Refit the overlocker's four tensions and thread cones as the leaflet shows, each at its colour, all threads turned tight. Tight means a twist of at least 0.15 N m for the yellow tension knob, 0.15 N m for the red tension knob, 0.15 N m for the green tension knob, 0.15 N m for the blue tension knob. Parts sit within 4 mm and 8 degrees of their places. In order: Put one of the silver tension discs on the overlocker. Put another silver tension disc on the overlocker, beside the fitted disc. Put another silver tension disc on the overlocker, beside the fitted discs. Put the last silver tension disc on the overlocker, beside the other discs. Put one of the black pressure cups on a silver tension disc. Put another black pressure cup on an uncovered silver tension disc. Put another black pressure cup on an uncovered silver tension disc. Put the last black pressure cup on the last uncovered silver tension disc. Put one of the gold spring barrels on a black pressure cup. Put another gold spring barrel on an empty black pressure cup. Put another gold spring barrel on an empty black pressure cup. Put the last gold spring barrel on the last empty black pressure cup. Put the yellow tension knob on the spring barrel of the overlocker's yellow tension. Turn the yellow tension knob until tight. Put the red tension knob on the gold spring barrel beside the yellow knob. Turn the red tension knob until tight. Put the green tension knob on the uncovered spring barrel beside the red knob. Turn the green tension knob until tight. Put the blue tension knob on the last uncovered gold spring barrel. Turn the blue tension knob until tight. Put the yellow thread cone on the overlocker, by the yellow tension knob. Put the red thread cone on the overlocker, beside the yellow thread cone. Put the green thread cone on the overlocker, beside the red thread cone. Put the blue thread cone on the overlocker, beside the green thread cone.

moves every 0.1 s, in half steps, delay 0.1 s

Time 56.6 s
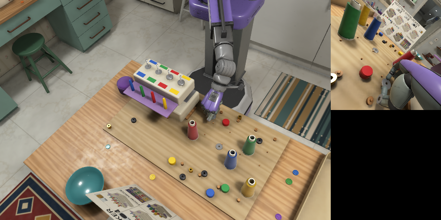C553 R527749421497600495443494418005t518529604i518565605m507533572r492529566l483531558e542697473

R495432504500496500500
R492418506500494500500
R487410510499490498500
R481398514498486497500
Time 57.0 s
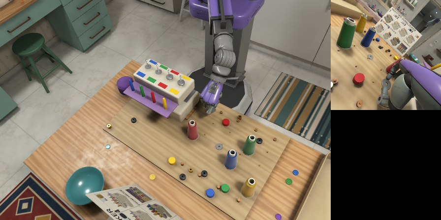C553 R526733422497600495447494416005t517530604i518566605m507533570r492529565l483531557e540682475

R476392518498482497500
R468392524498478497500
R460394527498474497500
R450402533496474495500
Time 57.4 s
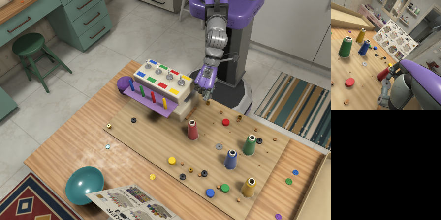C553 R520712426500600493459494409005t517530604i518566605m507533570r492529565l483531557e531665481

R441406539496472495500
R432418546496472495500
R425426551498472494500
R417438552498472494500
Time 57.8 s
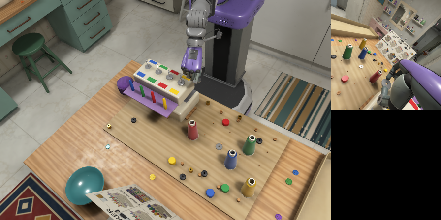C553 R508695434505599491477492403005t517530604i518566605m507533570r492529565l483531557e515652490

R411446554498472494500
R403460555498472494500
R401470554500472493500
R397482552500470493500
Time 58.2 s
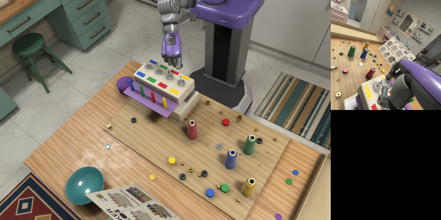C553 R490686445511599491497491400005t517530604i518565605m507533570r492529565l483531557e494646498

R400492550500470493500
R414510542499476496500
R434522532500482497500
R462530519502490499500
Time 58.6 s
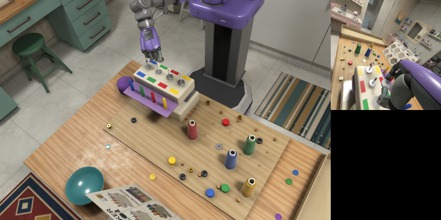C553 R473687453515598492514490401005t517530604i518565605m507533570r492529565l483531557e474647503

R483530508502496499500
R497522502
R501512502
hold
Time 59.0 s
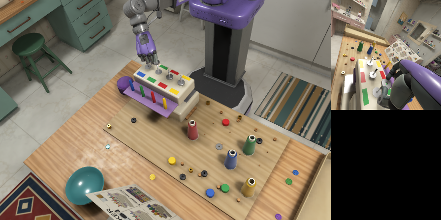C553 R471692454516598493515491402005t517530604i518565605m507533570r492529565l483531557e471651503

hold
hold
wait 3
R501506502
R502512503
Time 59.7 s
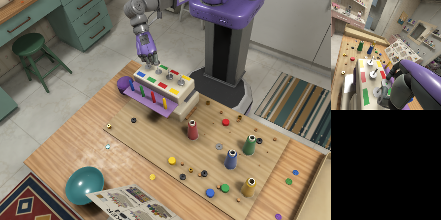C553 R471693454516598493515491402005t517530604i518565605m507533570r492529565l483531557e472651503

R502514503
R500510503
R500508503
R500506503
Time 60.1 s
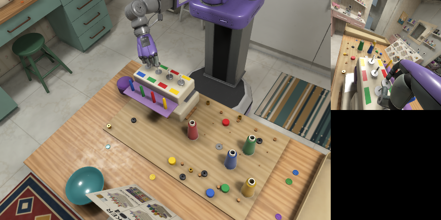C553 R471695454516598493515491402005t517530604i518565605m507533570r492529565l483531557e472653503

R501504502
hold
hold
hold
R500514503
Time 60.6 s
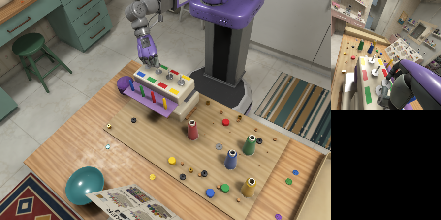C553 R471696454516598493515491402005t517530604i518565605m507533570r492529565l483531557e472654503

R498530501
R498540501
R500538503
R500528503
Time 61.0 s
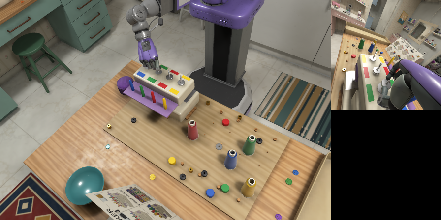C553 R471702454516598493515491402005t517530604i518565605m507533570r492529565l483531557e472660503

R501518502t500504498i501496498r500500498l500500499
Rt500501499i500499499r500500499l500500499
Rt500499500i500501500r500500501l500500501
Rr500500501l500500501
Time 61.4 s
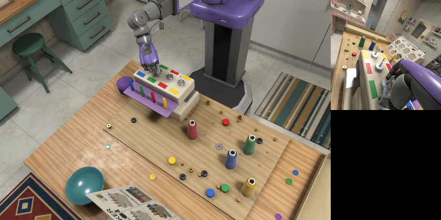C553 R472705454516598493515491402005t517530604i518566605m507533570r492529564l483531556e472662503

R498498501t500498500i500501500
Rt500498500i500502500
Rt500496500i499505500m500501507r500500503l500501504
Rt500494501i499507500m500502509r500499505l500501508
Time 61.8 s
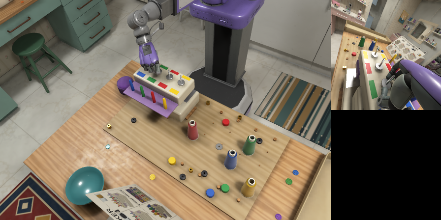C553 R471705454516598493515491402009t517527604i518568605m507533571r492529566l482531558e472662503

Rm500502509r499502509l500500505
Rm500502508l500501508
Rm499502507r499501504l500501504
Rm499501506r500502504l500501506
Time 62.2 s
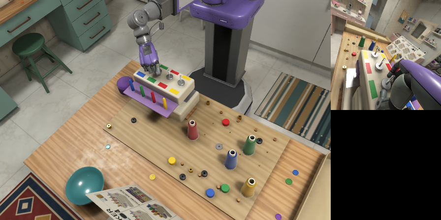C553 R471705454516598493515491402018t517522605i517574605m507535583r491530575l482532567e472662503

Rr500501503l500501502
Rl500501502
Rl500500502
Rl500500502
hold
Rm500501501
R500492503
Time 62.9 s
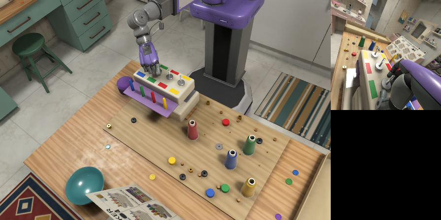C553 R471705454516598493515491402018t517522605i517574605m506536586r491531578l482532570e472662503

R500482503
R500462503
R501442502
R501428502
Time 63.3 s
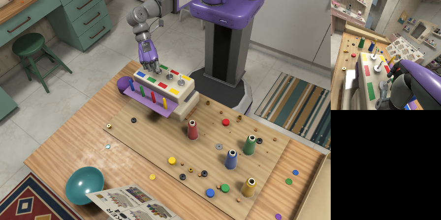C553 R471699454516598493515491402018t517522605i517574605m506537587r491531578l482532570e472656503

R501424502
R500432503
R500450503
R498470501
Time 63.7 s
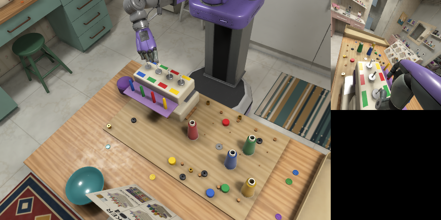C553 R471686454516599493515491402018t517522605i517574605m506537587r491531578l482532570e472645503

hold
hold
hold
B501502500
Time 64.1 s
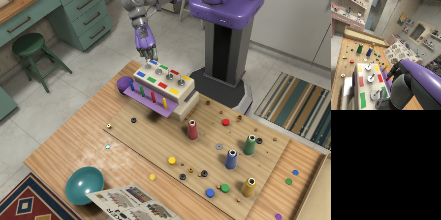C553 R471684454516598493515491402018t517522605i517574605m506537587r491531578l482532570e472644503

B503510500
B506520500
B509531500
B512541500
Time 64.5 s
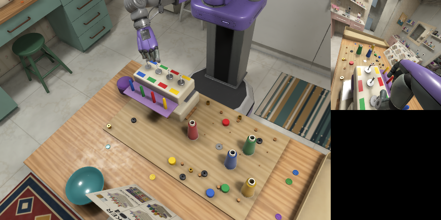C553 R476684448516598493515491402018t517522605i517574605m506537587r491531578l482532570e477644496

B514549501
B516555501
R503498500 B517561500
B518564500
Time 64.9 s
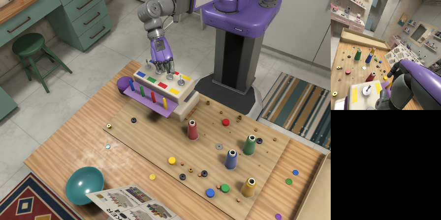C553 R492684429516598493515491402018t517522605i517574605m506537587r491531578l482532570e492644477

B519564500
B519563500
B517561501
B515555501
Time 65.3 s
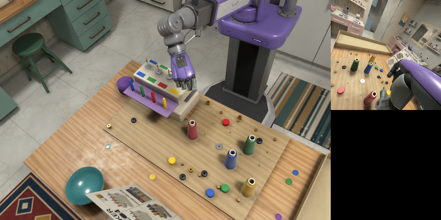C553 R510684406516598493516491402018t517522605i517574605m506537587r491531578l482532570e510644455

B514548500
B512540500
B509531500
B506521500
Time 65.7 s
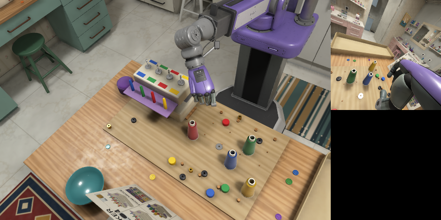C553 R522684392516598494516491402018t517522605i517574605m506537587r491531578l482532570e522644441

B503510500
hold
hold
hold
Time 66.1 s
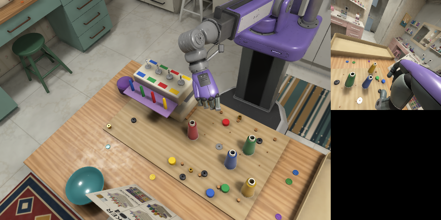C553 R523684390516598493516491402018t517522605i517574605m506537587r491531578l482532570e524644440

hold
hold
hold
R502496503500498500500t500499500i500501500
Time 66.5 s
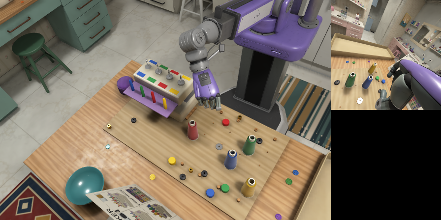C553 R523684390516598493516491402018t517522605i517574605m506537587r491531578l482532570e525644440

R504498499500494503500
R506520498501490504500
R508546497501486504500
R510574497499482506500
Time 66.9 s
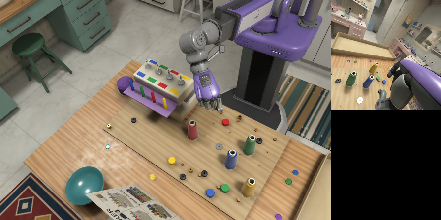C553 R524688390514599495522492403020t517521605i517575605m506537587r491531578l482532570e524646438

R513592498498478507500
R514604499499476508500
R513608500499476508500
R513610498500474510500
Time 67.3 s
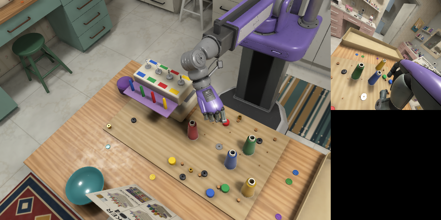C553 R526708389510599496537492408020t517521605i517575605m506537587r491531578l482532570e525662436

R514610492497474510500
R515606484497476510500
R514604482498478507500
R511592484498482507500
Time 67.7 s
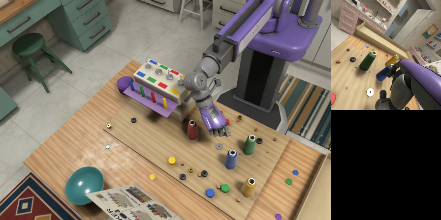C553 R529727387505600496551494414020t517521605i517575605m506537587r491531578l482532570e525675432

R507578490498488504500
R504556495
R502538499
R501522502
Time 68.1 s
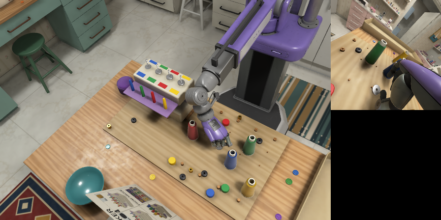C553 R529743384504600495558494418020t517521605i517575605m506537587r491531578l482532570e525690428

R501512502
hold
hold
hold
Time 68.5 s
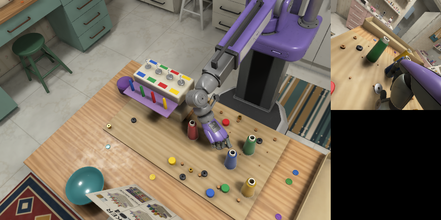C553 R530744384504600495557494418020t517521605i517575605m506537587r491531578l482532570e525691428

hold
hold
R501500502
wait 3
R501500502
hold
hold
R501518502
R500534500
R500544500
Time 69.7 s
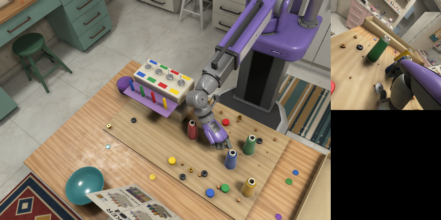C553 R530748384504600495557494418020t517521605i517575605m506537587r491531578l482532570e525694428

R501538502
R501530502
R501518502
R501510502
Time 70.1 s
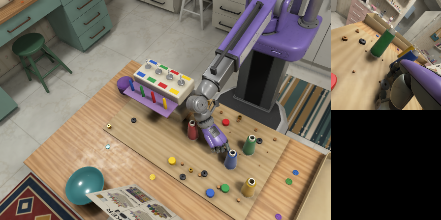C553 R530754384504600495557494418020t517521605i517575605m506537587r491531578l482532570e525699427

hold
R501506502t500501500i500498500
Rt500505499i500495500
Rt501508500i501491500
Rt500506500i500497500
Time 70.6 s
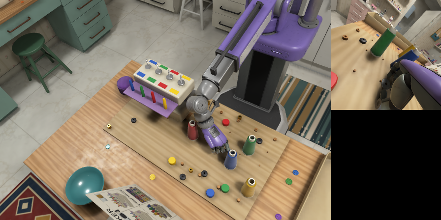C553 R530754384503600496557495418017t517522604i517572605m506537587r491531578l482532570e525699428

Rt500504499i500498499m500499498r500500498l501500499
Rt501506498i501497498m501498496r500499496l501499496
Ri501496498l502499496
Rm500498496r500499496l502499496
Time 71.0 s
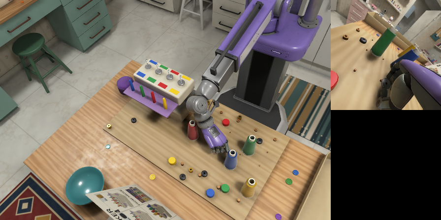C553 R529755384503600496557495418010t517527603i518567604m506535584r492531576l482532568e525700427

Rt501504500i500497499m500498496r500499496l502500496
Rm500498496r500499496l501499496
Rt501504500i500497500m500499496r500499496l501499496
Rt500505500i500497500m500499496r500499496l500499496
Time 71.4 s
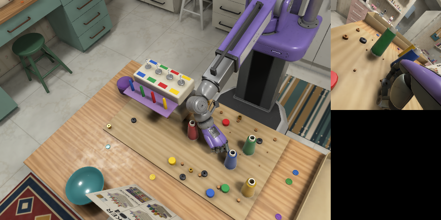C553 R529755384503600496557494418006t517528603i518566604m507533580r492530572l484531563e525700428

Rm500499496r500499496
Rm500499496r500499496l500501499
Rm500500497r500500497
Rt501504498
